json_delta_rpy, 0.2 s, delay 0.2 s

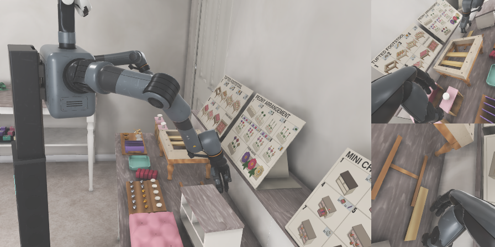R 565 -409 87, -3 -55 -83, 72 57 -40, 50, tips 17 14 123, 27 80 125, 6 80 124, -13 40 67. L 544 298 304, 0 -1 -100, -70 72 0, 42, tips 17 -17 123, 26 -76 125, 6 -76 124, -13 -41 66. Base. Camera -179 -1384 759, 47 83 -32, 88 -47 8

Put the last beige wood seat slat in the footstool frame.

{"right": {"position": {"x": -1.2, "y": 5.5, "z": -0.2}, "rotation": {"roll": 2.9, "pitch": -2.4, "yaw": -7.0}}}
